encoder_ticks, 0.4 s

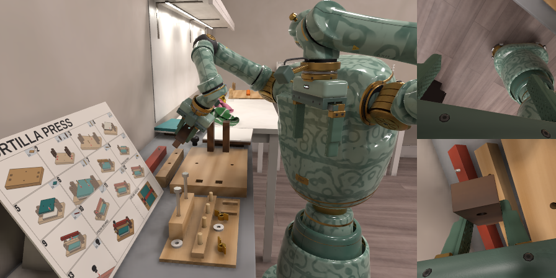R joints 138 23 -124 112 -125 113 -1, 507 -215 121, 24 -55 -80, -60 56 -57, 35. L joints 142 59 -104 112 -109 126 -7, 439 285 224, -1 0 -100, -26 -96 0, 110. Torso joints 227. Base. Camera 884 685 397, -45 -85 -29, -88 47 -1
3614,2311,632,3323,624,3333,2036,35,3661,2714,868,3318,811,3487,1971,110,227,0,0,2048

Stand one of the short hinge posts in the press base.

3631,2181,653,3317,667,3258,1730,0,3661,2715,869,3318,812,3487,1971,110,227,0,0,2048
